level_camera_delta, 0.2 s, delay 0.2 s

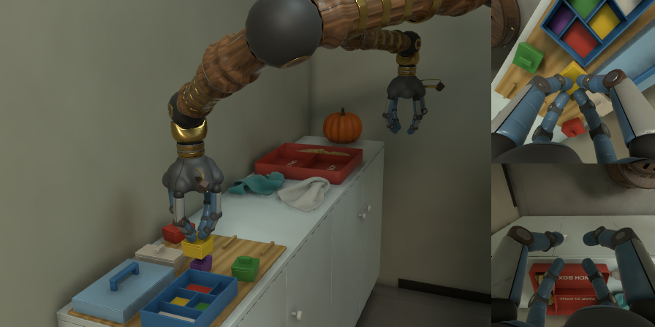R 527 443 1806, 0 100 0, -94 0 -33, 51, tips 0 -35 179, 35 0 179, 0 35 179, -35 0 179. L -130 497 1119, 0 100 0, -46 1 -89, 23, tips 0 21 178, 13 0 179, 0 -21 177, -13 0 178. Base. Camera 1391, -1 29 96, 100 4 0

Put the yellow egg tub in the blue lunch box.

R500500500500500500501t500500500i500500500m500501500r500500500 L482501443500499501485t500489494i482501489m501515492r517501490 B500500500
